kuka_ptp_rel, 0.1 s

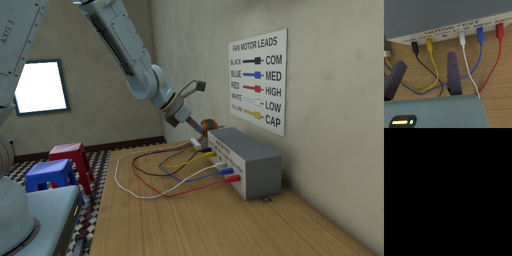R joints 3 24 31 128 75 -32 135, 543 143 160, 67 1 -74, 0 -100 -1, 72. Torso joints 484. Camera 372 -508 342, 22 94 -26, 97 -24 -7

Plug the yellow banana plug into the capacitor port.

END
